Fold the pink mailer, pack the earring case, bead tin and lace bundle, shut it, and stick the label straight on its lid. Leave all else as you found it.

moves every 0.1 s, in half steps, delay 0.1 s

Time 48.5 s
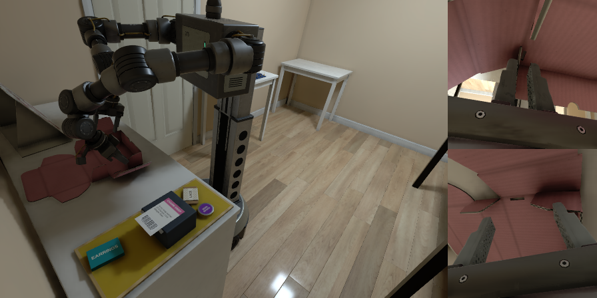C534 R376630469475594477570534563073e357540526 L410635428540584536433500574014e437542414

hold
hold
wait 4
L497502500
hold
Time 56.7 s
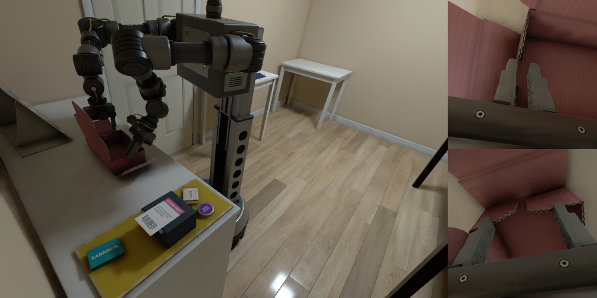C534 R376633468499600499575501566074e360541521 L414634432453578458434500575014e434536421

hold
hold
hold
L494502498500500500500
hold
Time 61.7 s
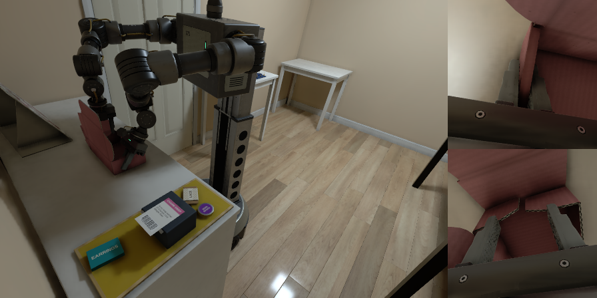C534 R376634468499600499575501566059e360541521 L408645426460581458428501570009e439546411

L493536502
L493536502495504506500
hold
hold
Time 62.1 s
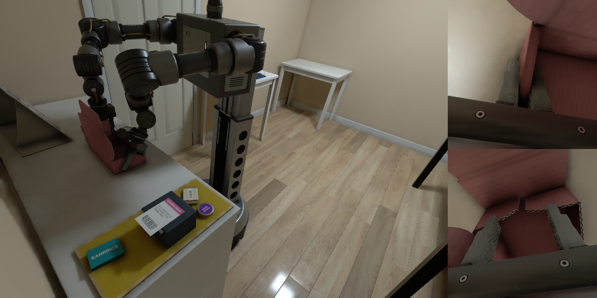C534 R376634468499600499575501566059e360541521 L408645426460582458428501570009e440546410

hold
L493524502499502504504
L495516504502502501500
L495508504502504501500
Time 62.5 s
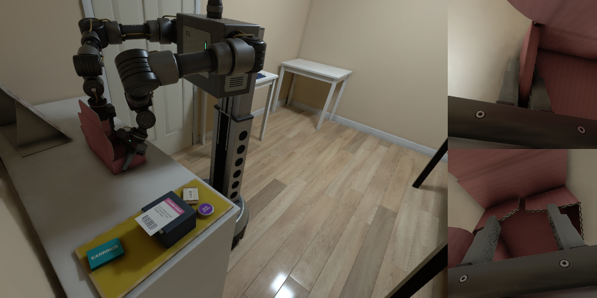C534 R376634468500600499575501566059e360541522 L409645426462583460429501570013e440545409

L494500501499502502500
hold
L494500501498500503500
L494502501
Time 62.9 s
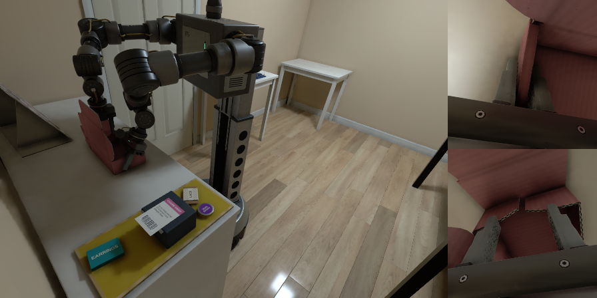C534 R376634468500600499575501566059e360541522 L409645427462584462429500571013e441545408

hold
R497510500502498501495
R499486502496494505500
R498460506491484511495
R489440524490456513495
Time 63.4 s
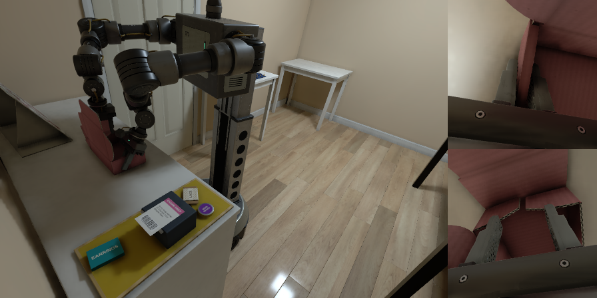C534 R376632468497600497573504568052e359538523 L408645427462584462429500571013e440545409

R481444544497428510495
R476456554503412510495
R472470556507408508495e484454556
R464480553512408504495
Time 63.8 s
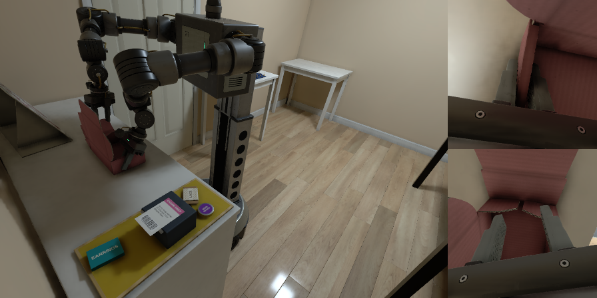C534 R373622476492599492536510593044e355530532 L408645427462584462429500571013e440545409

R456490547519408502495
R446500544522410502495
R438510541524410501495
R429526539524418501500
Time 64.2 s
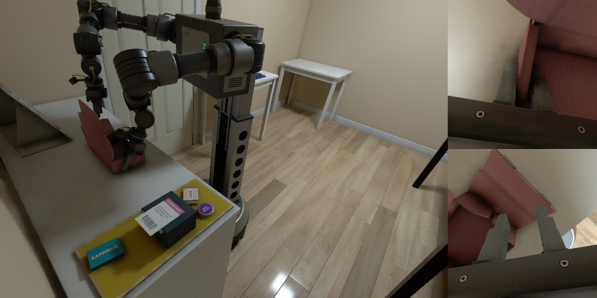C534 R362619488493600501463497593032e354524540 L408645427462584462429500571013e440545409

R433544534522432502500e501508488
R461568518512458501500
R494578495
R522554474488496506500
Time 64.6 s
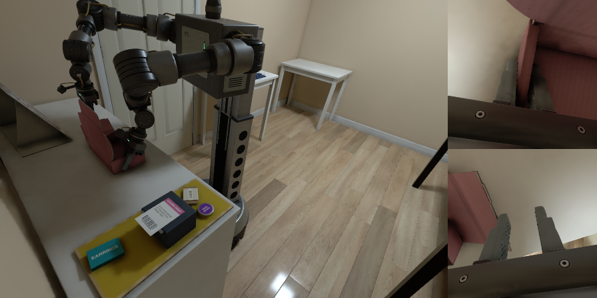C534 R351628493491599510430487570032e354527537 L408645427462584462429500571013e440545409

R537512458476498512500
R549482452462498516500
R549468452455498519500
R548464454458498518500
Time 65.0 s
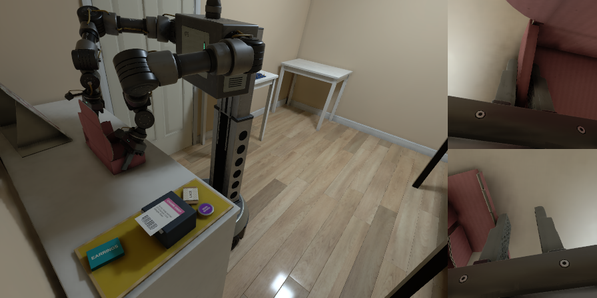C534 R357633486483598495429492570032e353531539 L408645427462584462429500571013e441545409

R549468452468498516500e504490485
R556476447477498513500e513490454
R553482448488500509500
R552492446495500504500
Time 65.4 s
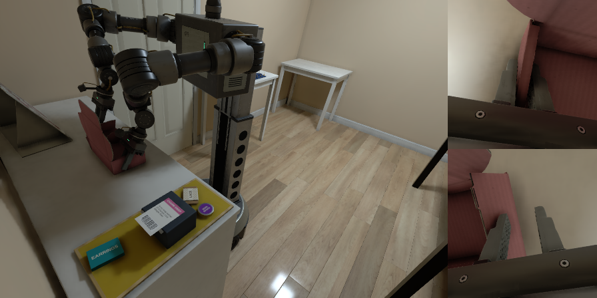C534 R367626477472592472429500570032e354530537 L408645427462584462429500571013e441545409

R548504451
R530528468497500500500
R510550480498500503500
R490562487494500508500
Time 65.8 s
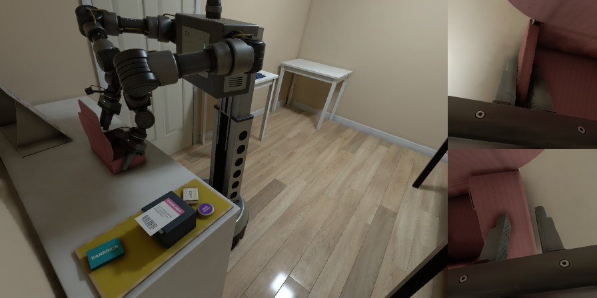C534 R376628467470590469429500570032e359534523 L408645427462584462429500571013e440545409

R479562484489500511500
R475560483487500513500
R477552484489500511500
R483532492
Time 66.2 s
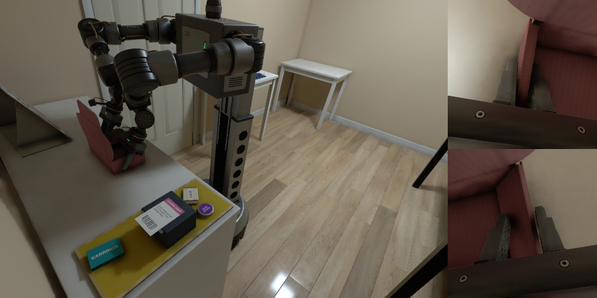C534 R374639464465586464429500570032e359544524 L408645427462584462429500571013e440545409

hold
R497500500499500502500
hold
hold
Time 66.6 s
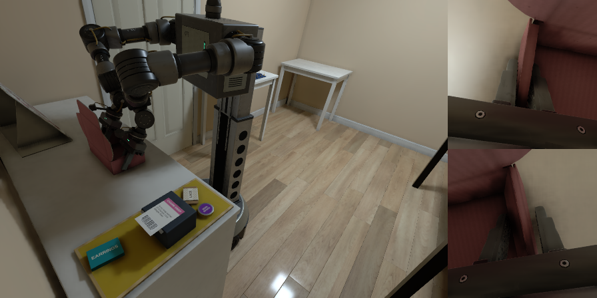C534 R372643463462584461429500570032e359548525 L408645427462584462429500571013e440545409

R497500500500500500476
R497498500
hold
hold
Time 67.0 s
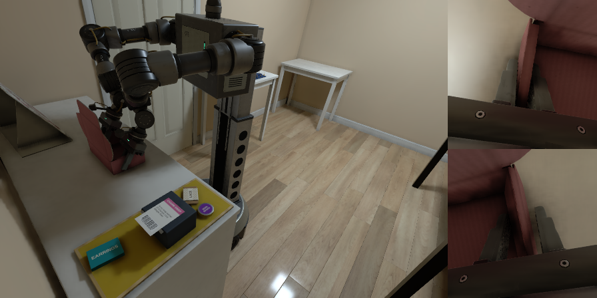C534 R372643463462584461428500570026e358548525 L408645427462584462429500571013e440545409

R501502498
R501506498e502500494
R501512498499502502500e503506492
R501518498498502503496
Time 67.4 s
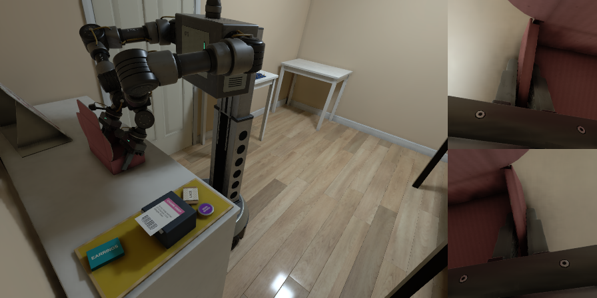C534 R371643464462584461428500570011e358548526 L408645427462584462430500571013e441545408

R500526497496502505500
R501534496495502506500
R501538496495500504500
R501540496495502504500
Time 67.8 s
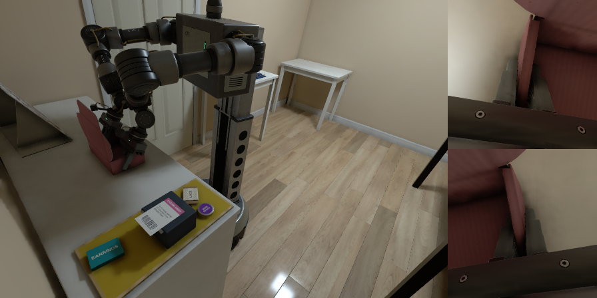C534 R371644464459582459428500570009e358549526 L408645427461584462429500571013e440545409

R501540496
hold
R501536496
hold
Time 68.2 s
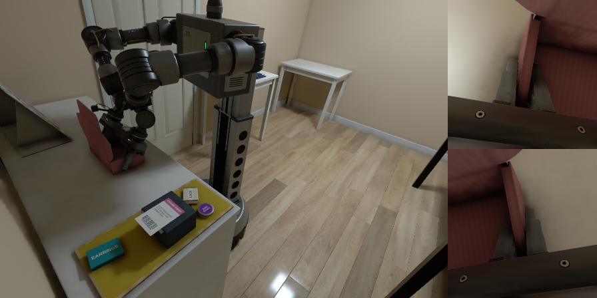C534 R371645464459581459429500570009e358550526 L408645427462584462429500571013e440545409

R501534496495500504504
R501526496497500500500
R502516497501500498500
R501508496501502498500
R499500494500502500500
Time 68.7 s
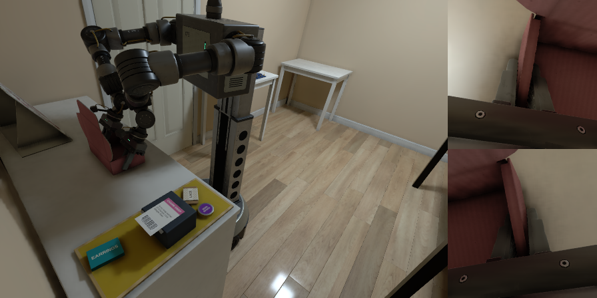C534 R372646464462584461428500570013e358550526 L408645427462584462429500571013e440545409

hold
R498500499
hold
hold
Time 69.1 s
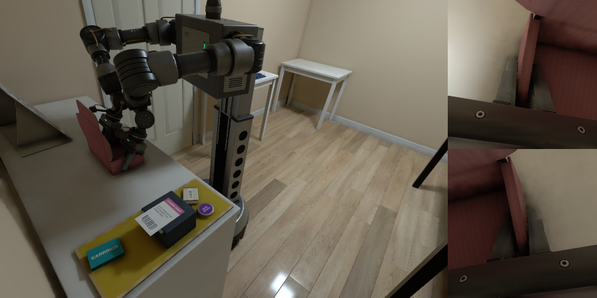C534 R372645464462584462429500570013e359549525 L408645427462584462429500571013e441545409

hold
hold
R500502497
R501504496
hold
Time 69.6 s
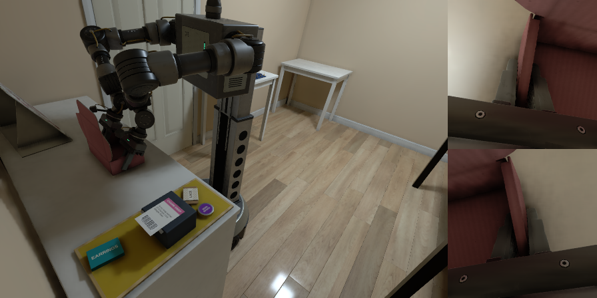C534 R372645464462584461429500570013e359549525 L408645427462584462429500571013e440545409

hold
R500504497500500500516 L497504498499500502540
L497504498499500502540
L497504498499500502540
R498500499 L498500499500500500540
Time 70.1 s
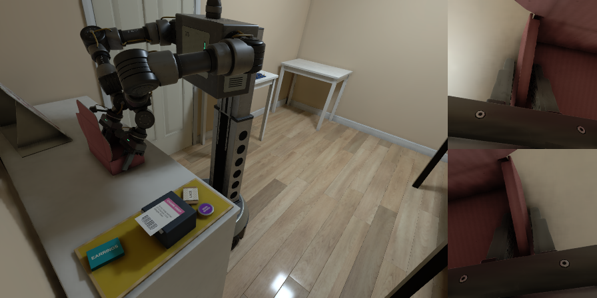C534 R372645463462584461429500570028e359549525 L408645427462584462429500571027e440545409

R500478503502500497500 L503478502502498497534
R504450508508498493500 L510450510508496493500e501450496
R514420521511498489500 L521420522511496489500e502424491
R520404533515500487500 L534406524514494488500e510410487
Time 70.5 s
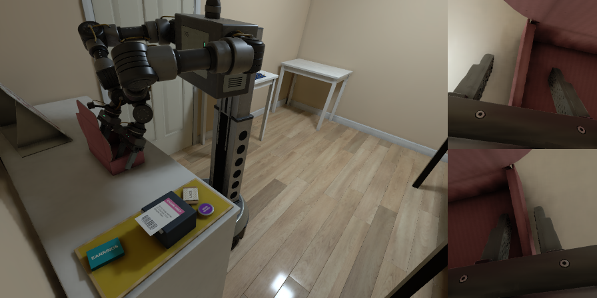C534 R372639464466587464428500569030e358545525 L409639428466587465428500570069e441540408

R497404540510500490500 L544420501512480494500e514410488
R467412543 L548444471512462501500e519426485
R437424539 L544472446511444506500e528456471
R420432534 L540488432511434509500
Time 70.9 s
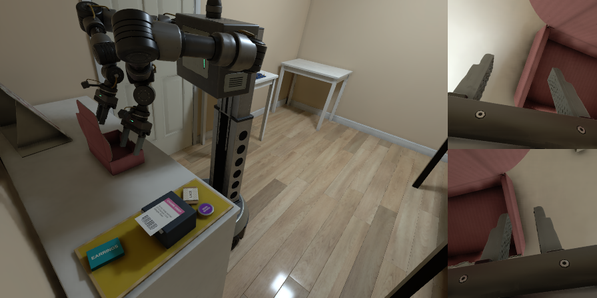C534 R367617474471590469428500569030e354524537 L420623425475591467413494549069e445521403

R429444526 L537498425511430509500
R448458518 L534498423513430510500
R473478509 L530500422513432510500
L526502421511432509500
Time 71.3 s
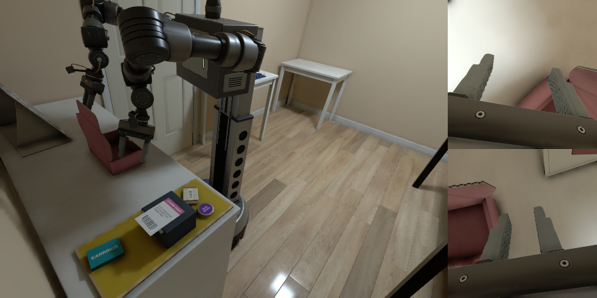C534 R356609478471590469428501569030e353519548 L426623411485592465401486506069e453520394

L519502423510432510500e551500454
L514502423510432510500e550502458
L512502423510432510500e552506459
L512504423513432510500e552510462
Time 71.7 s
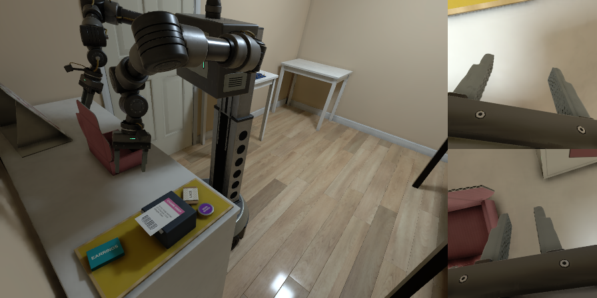C534 R356608478471590469428500569030e352519549 L430623394496594467412481456069e464520383

L509504423513432510500e550514465
L507504422511430511500e548524467
L506506424510430510500
L506508424510432510500
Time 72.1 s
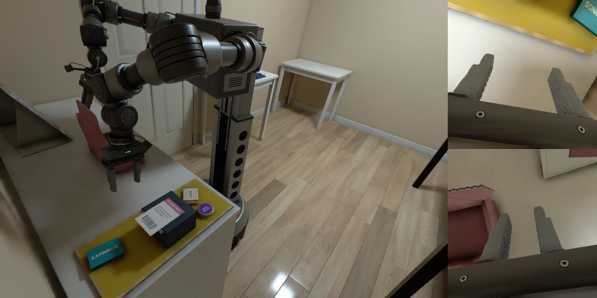C534 R356608478471590469428500569030e352519549 L432624378503597476446481418069e475524376

L506508424510432510500
L505512425511432511500
L502512426511432511500
L499512426511432511500
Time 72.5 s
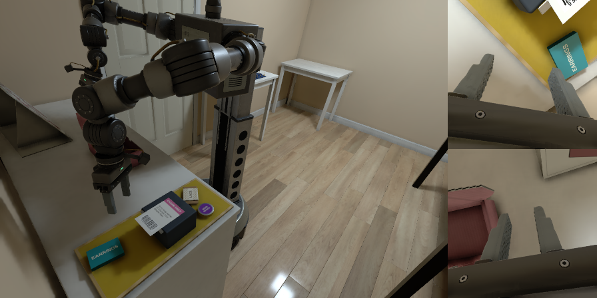C534 R356608478471590469428500569030e352519549 L433627360506599488502488401069e483531371

L496512426510434510500
L496512426510434510500
L495510431510438510500
L496506444507448508500
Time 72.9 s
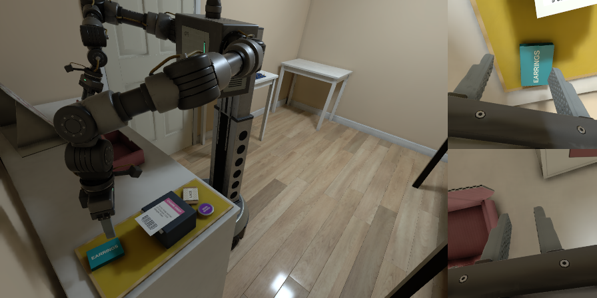C534 R356608478471590469428500569030e352519549 L432629346503600497543496410069e483536371

L498504466505470504500
L499500489502490501500
hold
hold
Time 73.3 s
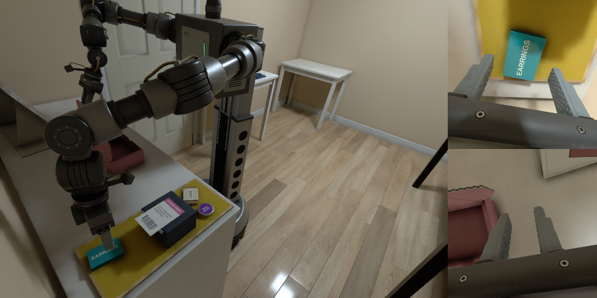C534 R356608478471590469428500569030e352519549 L432630340500600500560500420069e479539373

hold
hold
L503500500
R499498502 L503498500
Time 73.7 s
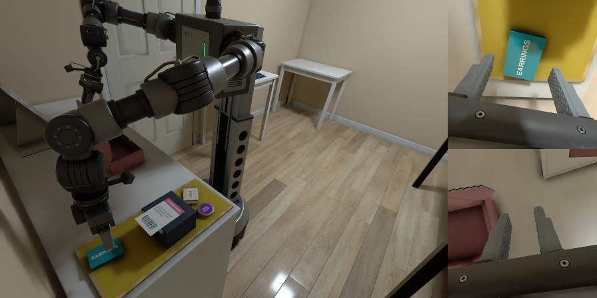C534 R356608478471590469428500569030e352519549 L432630340500600500560500420069e480539373

hold
hold
L502500501
hold
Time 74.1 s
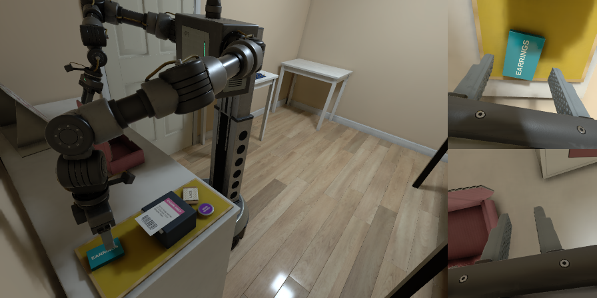C534 R356608478471590469428500569030e352519550 L432629340500600500560500420069e480539372

L498508499
L494524495
L490544490500498500500
L487560487e459542527
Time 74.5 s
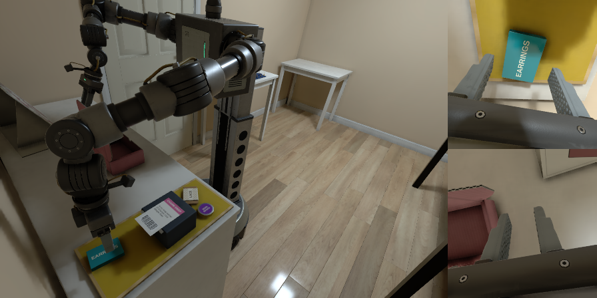C534 R356608478471590469428500569030e352519550 L432633340500600500560500420069e478541373

L489564489500498500500
L492554494
L497536498
L500516500
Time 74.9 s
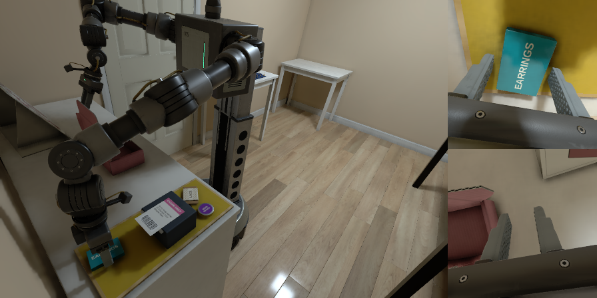C534 R355608478471590469428500569030e352519550 L429645338500600501561500421069e470551379

hold
hold
hold
L500500500500500500497
L500502500
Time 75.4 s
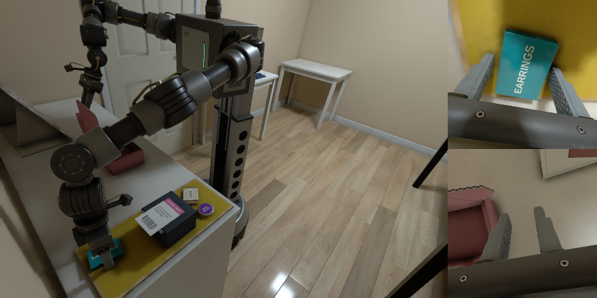C534 R356608478471590469428500569030e352519550 L430646338500600500561500421069e469553380

hold
L502502501500500500497
hold
L500500500500500500497
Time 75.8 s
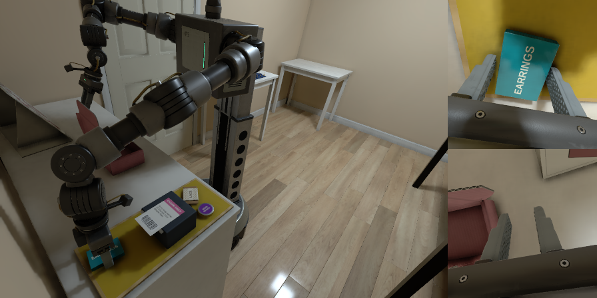C534 R356608478471590469428500569030e352519550 L430646338500600500561500421064e469553380

L500498500
L500498500500500500497
hold
L500494500500500500497
